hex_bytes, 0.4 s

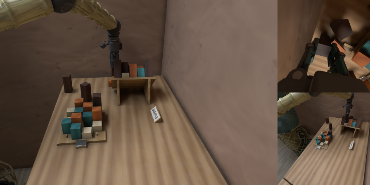R -139 478 1286, 0 100 1, 23 1 -97, 37. Base. Camera 591, 1 47 88, 100 -3 0

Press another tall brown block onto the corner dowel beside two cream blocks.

7E68413E6800800800FEE800800800
